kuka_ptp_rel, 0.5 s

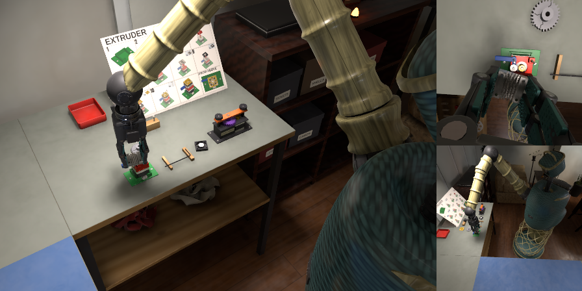R joints 146 19 11 110 -33 -41 -101, 708 -255 110, 3 1 -100, -82 -58 -3, 41. Torso joints 557. Base. Camera 293 447 895, 17 -71 -68, -97 -26 2

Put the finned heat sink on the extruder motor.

PTP_REL {A1 0.75, A2 4.27, A3 1.49, A4 0.14, A5 -3.45, A6 -4.25, A7 -10.63}
GRIP(1.4)
